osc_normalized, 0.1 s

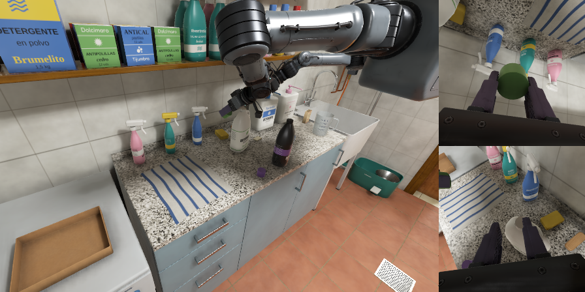R 528 185 1200, 26 73 -63, 94 -33 0, 34. L 428 409 1179, 68 29 -68, -41 91 -2, 42. Base. Camera -293 822 1513, 75 -40 -53, -45 -89 5

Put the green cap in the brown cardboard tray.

[0.000, 0.000, 0.000, 0.000, 0.000, 0.000, 0.28, 0.000, 0.000, 0.000, 0.000, 0.000, 0.000, 0.31, -0.083, 0.170, -0.043]
